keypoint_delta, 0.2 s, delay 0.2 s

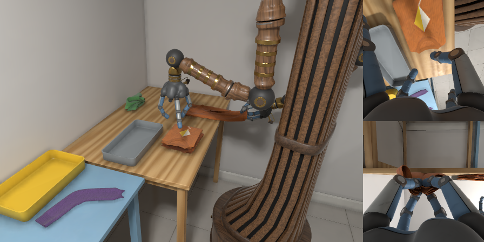R 406 736 1509, -84 46 30, -54 -63 -56, 9, tips 0 -16 176, 12 -3 175, -2 13 175, -12 1 174. L -23 587 1170, 0 100 0, 98 0 19, 54, tips 0 37 179, 146 0 157, 0 -37 178, -142 0 161. Base. Camera 1580, 1 47 88, 100 -2 0

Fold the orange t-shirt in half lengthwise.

R523481491502506492510518503t500507497i490503494m503490495r509499495 L500500500504500501496500499t500500500i500500500m500500500r496500496 B500500500
